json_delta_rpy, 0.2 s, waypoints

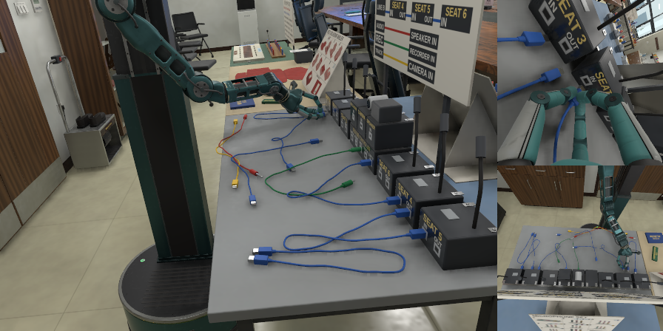R -166 606 41, -4 88 -48, 86 27 44, 5, tips 0 -14 152, 2 1 146, -14 8 152. Base. Camera 1254 387 508, -90 -5 -43, -1 99 -10

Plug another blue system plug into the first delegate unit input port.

{"arm": {"position": {"x": 0.0, "y": 6.9, "z": -1.0}, "rotation": {"roll": 0.9, "pitch": -0.5, "yaw": 0.5}, "grip": 0.00, "thumb": {"thumb_x": -1.0, "thumb_y": 17.2, "thumb_z": -9.1}, "index": {"index_x": -2.4, "index_y": -1.2, "index_z": -1.2}, "middle": {"middle_x": 19.0, "middle_y": -17.0, "middle_z": -14.0}}}
